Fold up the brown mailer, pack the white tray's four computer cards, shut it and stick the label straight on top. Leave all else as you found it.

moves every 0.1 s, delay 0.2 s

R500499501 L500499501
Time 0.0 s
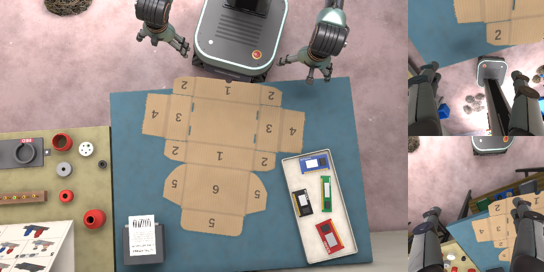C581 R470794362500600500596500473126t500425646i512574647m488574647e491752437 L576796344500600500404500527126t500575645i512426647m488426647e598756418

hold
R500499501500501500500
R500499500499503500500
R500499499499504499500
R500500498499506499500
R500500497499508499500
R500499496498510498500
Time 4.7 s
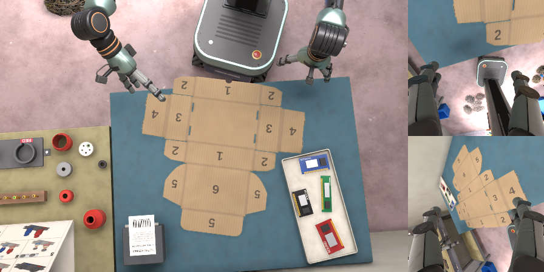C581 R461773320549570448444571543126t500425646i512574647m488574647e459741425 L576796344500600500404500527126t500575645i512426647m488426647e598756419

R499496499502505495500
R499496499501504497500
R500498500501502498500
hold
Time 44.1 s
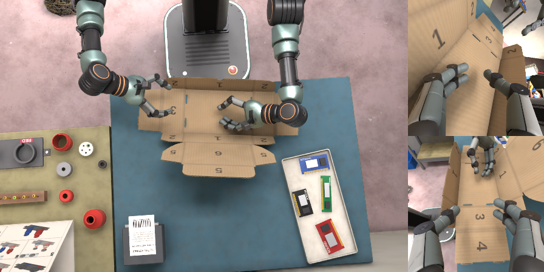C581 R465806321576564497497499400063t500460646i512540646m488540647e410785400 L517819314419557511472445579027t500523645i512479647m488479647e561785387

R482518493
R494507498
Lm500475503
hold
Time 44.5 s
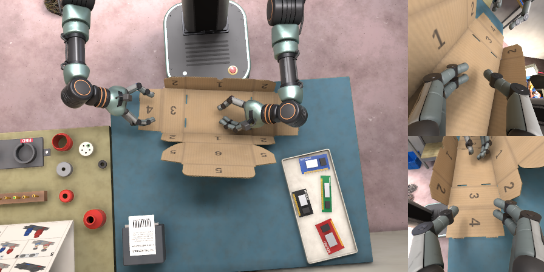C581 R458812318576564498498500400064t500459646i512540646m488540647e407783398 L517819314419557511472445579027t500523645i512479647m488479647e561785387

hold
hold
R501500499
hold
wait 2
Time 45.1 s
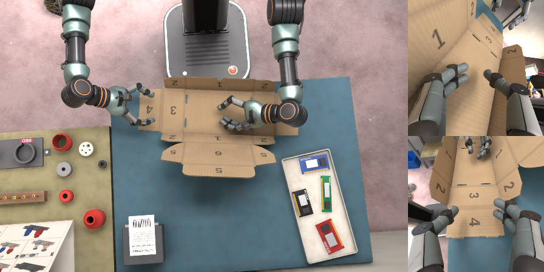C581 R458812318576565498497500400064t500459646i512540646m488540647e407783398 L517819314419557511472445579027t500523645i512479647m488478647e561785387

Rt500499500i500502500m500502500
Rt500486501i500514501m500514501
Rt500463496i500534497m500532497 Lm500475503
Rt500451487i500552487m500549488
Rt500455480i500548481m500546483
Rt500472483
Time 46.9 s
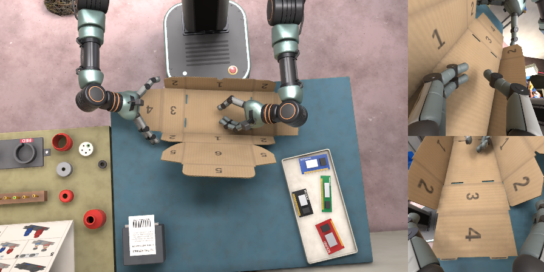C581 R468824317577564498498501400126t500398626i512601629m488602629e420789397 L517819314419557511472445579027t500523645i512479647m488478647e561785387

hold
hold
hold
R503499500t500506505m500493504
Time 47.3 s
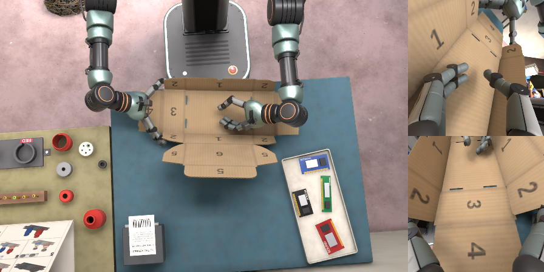C581 R471824317577564497496500400126t500398626i512602629m488602629e422789398 L517819314419557511472446579027t500523645i512479647m488478647e561785387

R503497500t500512510m500487508
R503496501t500512510m500487508
R502495500t500511509m500488508
R502495500t500496497m500489507
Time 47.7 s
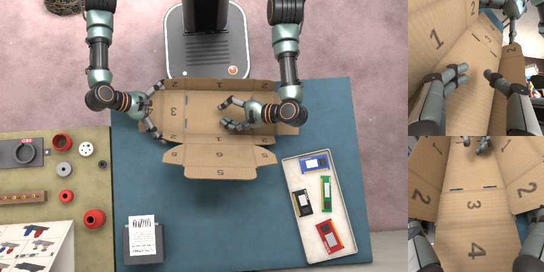C581 R471824317577564497496501400126t500406633i512602629m488592635e422789398 L517819314419558511472446579027t500523645i512479647m488478647e561785387

R502495499t500494495m500488508
R502495499m500488507 Lm500476503
R502494499m500489505
R502494500m500488502
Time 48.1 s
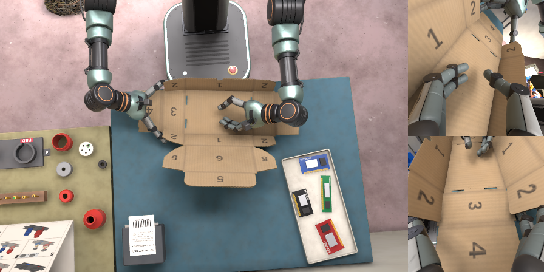C581 R471822317577564498497501400126t500403630i512601629m488577645e422789397 L517819314419557511472446579027t500523645i512479647m488478647e561785387

R502494500m500490501
R502494500t500501501i500499501m500497501
R502494500t500505504i500496503m500500502
R502494500t500506505i500495504m500499502
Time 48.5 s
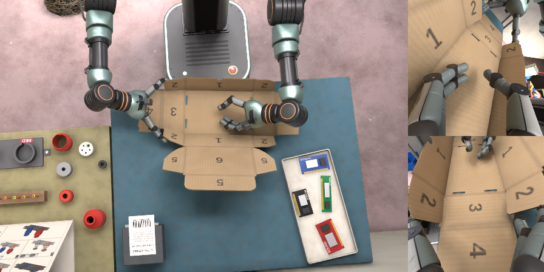C581 R472821317577564498497501400126t500403630i512601630m488567647e422789397 L517819314419557511472446579027t500523645i512479647m488478647e561785387

R503494500m500498501
R506494500t500504502i500497502m500497500
R509494500t500504502i500497502
R510494499m500498500
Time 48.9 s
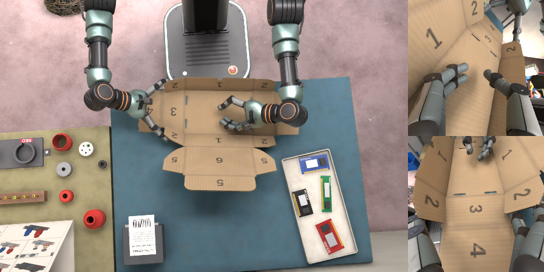C581 R472819318577564498498501400126t500408634i512597633m488566648e422789397 L517819314419557511472446579027t500523645i512479647m488478647e561785387

R511495499 Lm500477503
R511496499
R513496500
R516496500
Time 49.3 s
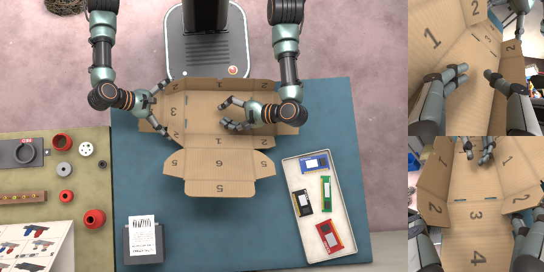C581 R477817318577564498497501400126t500410635i512595634m488564648e425790397 L517819314419557511472446579027t500523645i512479647m488478647e561785387

R519496500
R522497499
R523499499
R523500499
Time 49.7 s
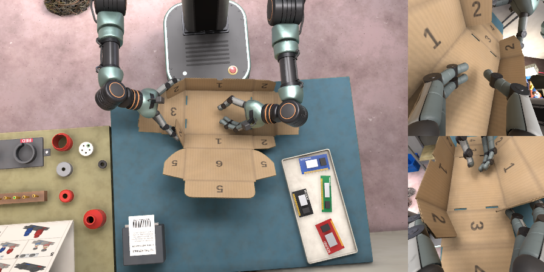C581 R484816318577564498497500400126t500410635i512595634m488564648e432791397 L517819314419557511472446579027t500523645i512479647m488478647e561785387

R524500499
R525500499 Lm500478503
R524501499
R516501498
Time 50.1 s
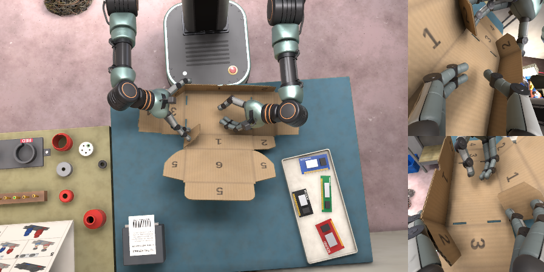C581 R493816318577564499498500400126t500408633i512596633m488564648e441792396 L517819314419558511472446579028t500523645i512479647m488477647e561785387

hold
Lm500481503
R503500498
R492500498 Lm500482504
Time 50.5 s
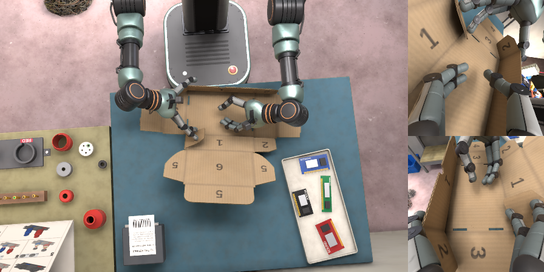C581 R495817318577564500499501400126t500406632i512595634m488564648e444792396 L518819314419558510472446579028t500523645i512479647m488475647e561785387

R479499498
R469499499 Lm500483504
R464498501
R463496502 Lm500482503
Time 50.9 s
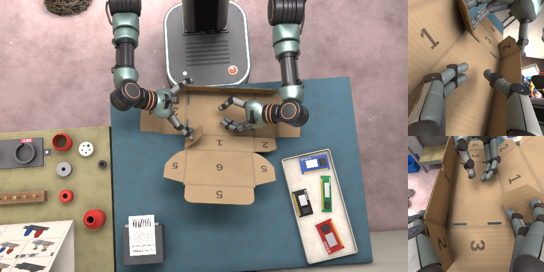C581 R486816317577564498498500400126t500410635i512594634m488564648e436792396 L518819314419558510472446580028t500523645i512479647m488477647e561785387

R464495502t500501501i500499500
R477497501t500502502i500498501m500498500 Lm500482503
Rt500503502i500498501m500497500
R499500500t500503503i500496502m500500498
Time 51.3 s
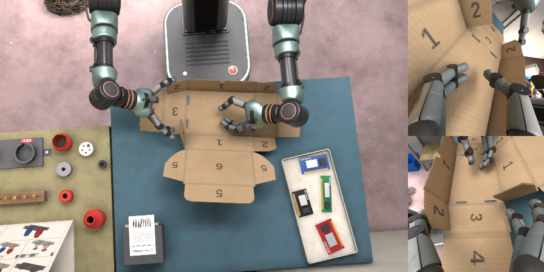C581 R474815318577564498497500400126t500412637i512593635m488563648e423789397 L517819314419558510472446579028t500523645i512479647m488477647e561785387

Rt500509506i500491506m500500498 Lm500483503
Rt500509506i500491506m500499498
Rt500511506i500487508
Rt500508503i500487507m500499500
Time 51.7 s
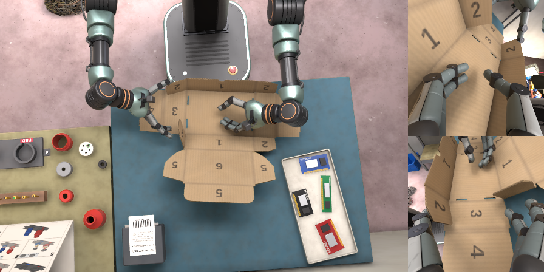C581 R474815318577564498497500400126t500418641i512586639m488561647e422789397 L517819314419557510472446579027t500523645i512479647m488477647e561785387

Rt500496498i500488505 Lm500483502
Ri500489503
Ri500489501
Rt500512505i500495502m500495501 Lm500484503
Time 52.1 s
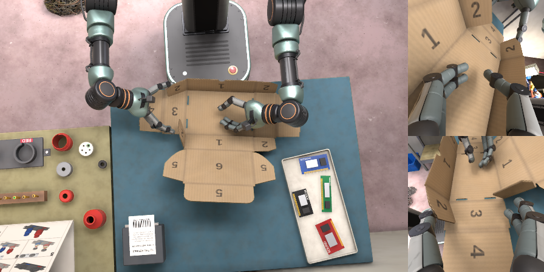C581 R474815318577564498497501400126t500419642i512572646m488561647e422789397 L517819314419557511472446579027t500523645i512479647m488478647e561785387

Rt500529509i500487504m500484502
Rt500534508i500483504m500479501
Rt500526505
Rt500519500i500487500m500488499
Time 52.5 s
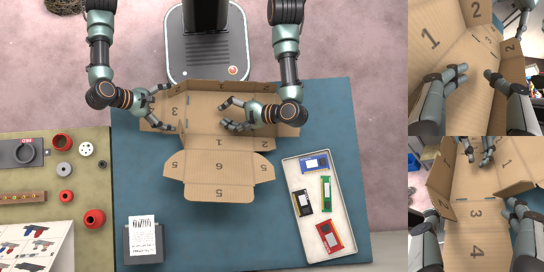C581 R474815318577564498498501400096t500440649i512558650m488548648e422789397 L517819314419557510472446579027t500523645i512479647m488478646e561785387

Rt500514497i500491498m500491498
Rt500486494i500511496m500521499
Rt500478494
Rt500477494
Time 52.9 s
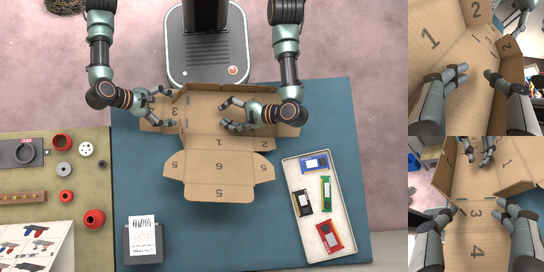C581 R474815318577564498498500400083t500449647i512551648m488546648e422789397 L517819314419557511472446579027t500523645i512479647m488478646e561785387

Rt500485496
hold
Rt500497499
Rt500501500
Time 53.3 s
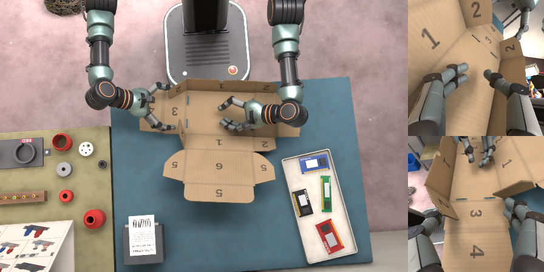C581 R474815318577564498498500400114t500429642i512560647m488560647e422789397 L517819314419557511472446579027t500523645i512479647m488478646e561785387

Rt500504501
Rt500506502 Lm500485504
Rt500507502
Rt500507503
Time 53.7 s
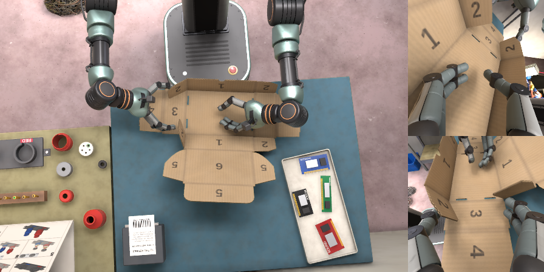C581 R474815318577564498497500400110t500433643i512560647m488560647e422789397 L517819314419557510472446579027t500523645i512479647m488478647e561785387

Rt500506502 L500500500500500500500
Rt500505502
Rt500504501
Rt500503501 Lm500488501
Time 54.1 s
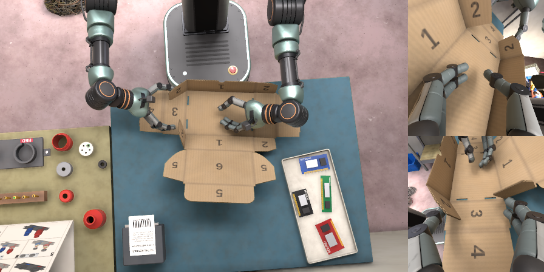C581 R474815318577564498497501400104t500438645i512560647m488560647e422789397 L517819313419558510472447580029t500523645i512479647m488475649e561786387

L500502502m500489501
Lm500490501
Lm500491501
R498508503 L499507503502500500500m500492500
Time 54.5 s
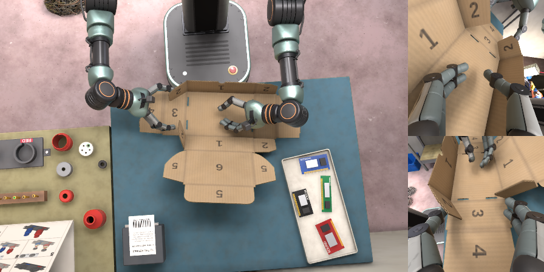C581 R474815318577564498498501400103t500440646i512560647m488560647e422789397 L517819314419558510472447580029t500523645i512479647m488474648e561786387

R496517504t500501500 L499512505504500500500m500493500
R498514499499504500500 L499512507m500493501
R503503490499508500500 L499511507
R508495486500512500500t500499500
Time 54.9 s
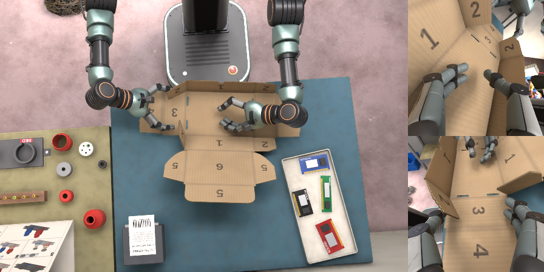C581 R473820318577564497496500400103t500440646i512560647m488560647e422789399 L517820314419557511472446579027t500523645i512479647m488479646e561785387

R512494486500515501500
R513496491500518501500
R514496496500518500500
R514498502500518500500 Lm500487504
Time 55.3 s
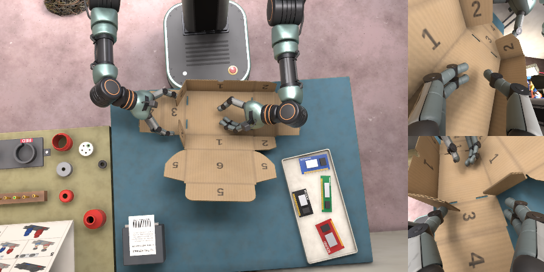C581 R477818312574565481476500403105t500438646i512560647m488560647e426791402 L517820314419558510472446579026t500523645i512479647m488480645e561785387

R515499505499518500500
R515501509499517500500t500501500 Lm500486504
R515502512500517499500
R511501510500512499500 Lm500484504
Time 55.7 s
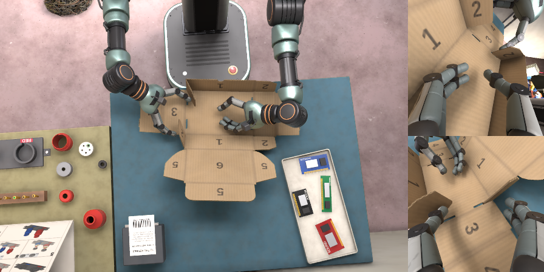C581 R483818314566564462450499413103t500440646i512560647m488560647e435794413 L517820314419558511472446579026t500523645i512479647m488481646e561785387

R505500505500505500500
Lm500483504
Rt500499500
R496500497500495500500 Lm500482504
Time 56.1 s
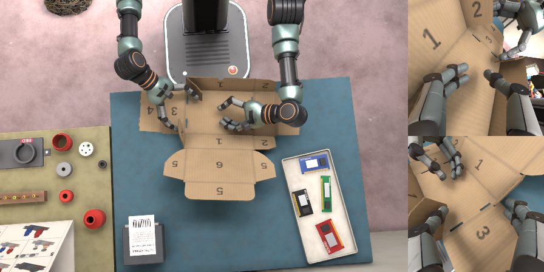C581 R485818316563564457444500417103t500440646i512560647m488560647e441794419 L517820314419557511472446579026t500523645i512479647m488481646e561785387

R491498492500489500500
R487498490500486500500t500498500 Lm500481504
R487498491500485500500
R489499495500485500500t500499499 Lm500480504
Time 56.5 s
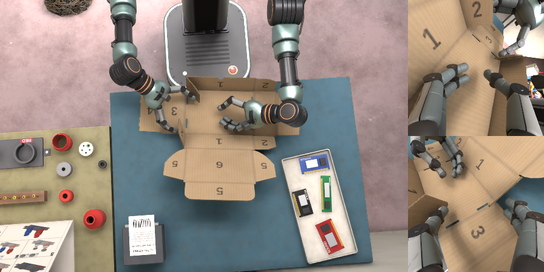C581 R482818313569564467456500410104t500439646i512560647m488560647e434794412 L517820314419557511472446579026t500523645i512479647m488481646e561785387

R490499497500485500500
R491500499500484500500 Lm500479504
R492500499500485500500
R494500500500490500500t500500501 Lm500478504
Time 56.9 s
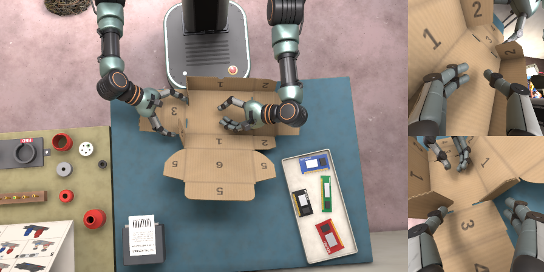C581 R478818312574564480475500403104t500439645i512560647m488560647e427791402 L517820314419558511472446579026t500523645i512479647m488480646e561785387

hold
Lm500477504
hold
Rt500498500i500503500m500503500 Lm500476504
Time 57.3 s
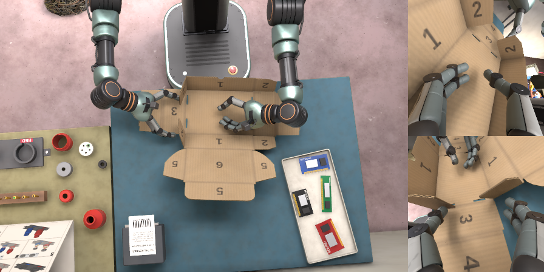C581 R477818312576564487483500401104t500439646i512560647m488560647e426790398 L517820314419557511472446579026t500523645i512479647m488480646e561785387

R501501500500499500500t500489500i500511500m500511500
R501502499500498500500t500485498i500519497m500519497 Lm500476504
R501503499500497500500t500478492i500524491m500524491 Lm500475504
R501503499500497500500t500474485i500526486m500526486
R501502499500497500500t500475483i500524485m500524485
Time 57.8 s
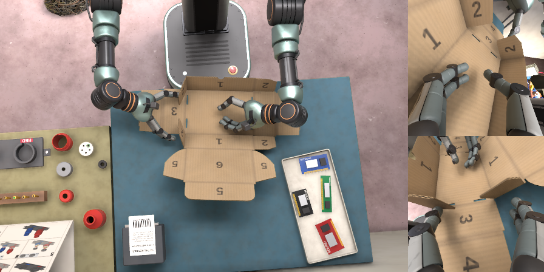C581 R477819312576564489486500401126t500423644i512578644m488578644e426790397 L517820314419557511472446579026t500523645i512479647m488480646e561785387

R501502499500497500500t500483486 Lm500474504
R501503499500497500500m500508494
R501503499500497500500 Lm500473504
R501503499t500499499
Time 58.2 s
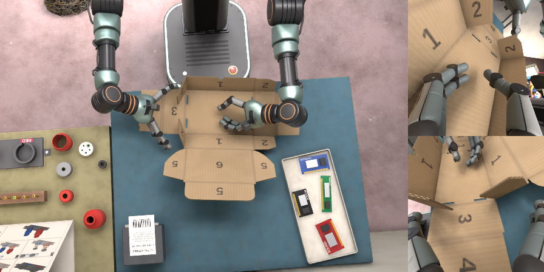C581 R477820312577564493491500400126t500398626i512601629m488602629e427790395 L517820314419557511472446579026t500523645i512479647m488480646e561785387

R501503499500498501500i500501499
R501503499500497501500 Lm500473503
R501503499500497500500 Lm500472503
R501503498500497500500
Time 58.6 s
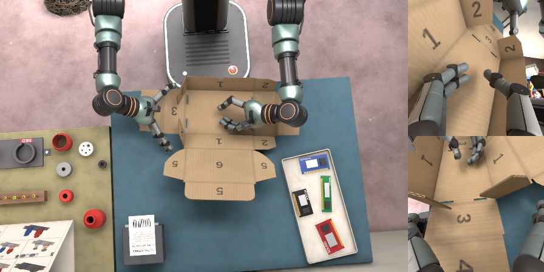C581 R478821312576564495494500400126t500398625i512602629m488602629e429790393 L517820314419557511472446579026t500523645i512479647m488479646e561785387

R501503499500497500500
R500501499 Lm500472503
hold
R500500500 Lm500471503
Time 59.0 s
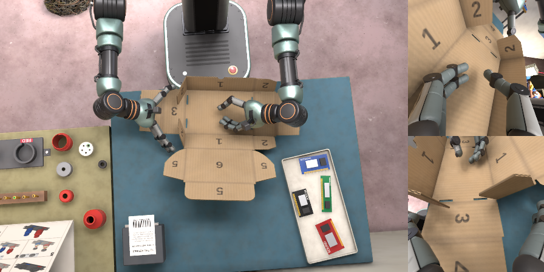C581 R478822311577564498498500400126t500398625i512602629m488602629e429789391 L517820314419557511472446579027t500523645i512479647m488479646e561785387

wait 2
R502501500 Lm500471503
R505503500501499500500
R507506500501494499500
R508506499501488497500 Lm500470503
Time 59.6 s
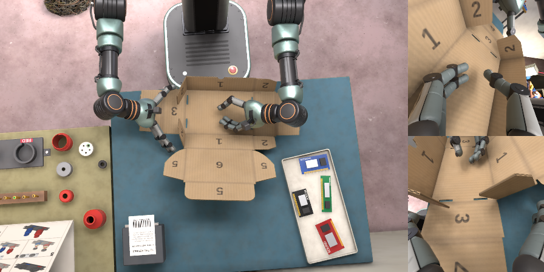C581 R479823311577564499498500400126t500398625i512602629m488602629e430789391 L517820314419557511472446579027t500523645i512479647m488479646e561785387

R512504498500488497500
R516501499500493498500
R516500504
R511499510
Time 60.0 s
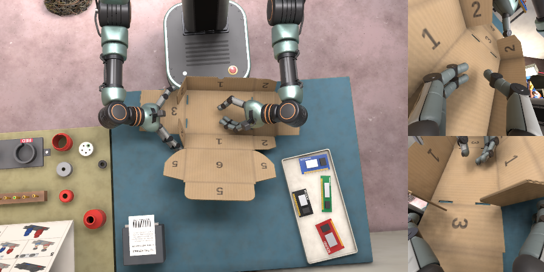C581 R485825311578561510512500401126t500398625i512602628m488602629e435788385 L517820314419557511472445579027t500523645i512479647m488479646e561785387

R507500515500500499500
R507500517500501499500
R510500513500506499500i500499501 Lm500469503
R514500507500512500500
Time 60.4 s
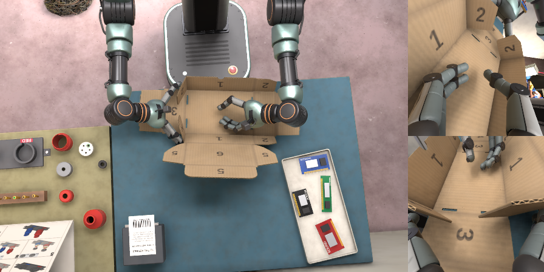C581 R487824317579561507509500400126t500398625i512603628m488602629e437790390 L517820314419557511472446579027t500523645i512479647m488479646e561785387

R512501503501510500500
Ri500498502
hold
Ri500496503
